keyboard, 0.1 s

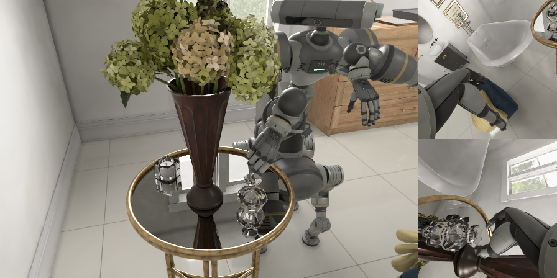R 105 466 664, -48 87 13, -26 0 -97, 28, tips 13 11 105, 13 67 106, 5 36 62, -8 33 55, -18 33 50. L 468 435 916, 0 100 0, -15 0 99, 81, tips 13 10 103, 18 -89 104, 3 -90 105, -11 -90 102, -24 -88 86. Camera 1437, -1 48 87, 100 2 0

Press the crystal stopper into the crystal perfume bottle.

R> x6 thumb 0 2 0 index 0 -1 0
